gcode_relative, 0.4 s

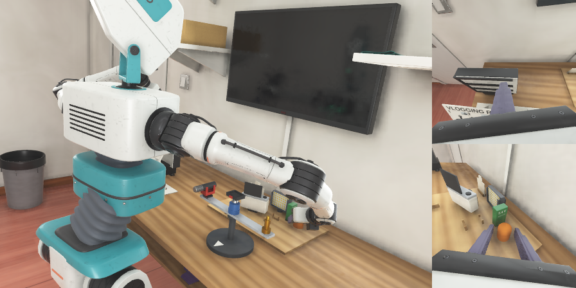R 555 -399 36, 65 51 -56, 63 -78 0, 58. L 507 318 330, 67 2 -74, 0 -100 -3, 0. Base. Camera -539 -774 600, 78 57 -26, 60 -79 9

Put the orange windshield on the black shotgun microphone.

T1 G91 G1 X0.7 Y0.9 Z-0.5 A0.0 B0.0 C0.0 S18.2
